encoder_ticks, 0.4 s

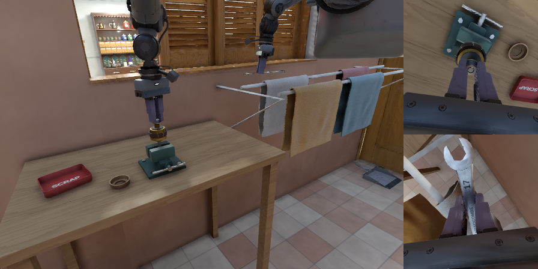R joints 2 119 -11 133 -55 13 -74, 339 -410 257, 12 7 -99, 50 -87 0, 18. L joints 103 37 -115 97 -72 8 131, 510 227 176, 0 0 -100, 30 95 0, 16. Torso joints 449. Base. Camera 65 742 370, 45 -82 -36, -88 -46 -4
2067,3405,1923,3564,1418,2196,1202,18,3223,2470,736,3150,1231,2142,3542,16,449,0,0,2048

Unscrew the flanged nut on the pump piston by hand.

2068,3406,1923,3564,1417,2198,1202,8,3191,2479,784,3143,1198,2122,3824,34,449,0,0,2048
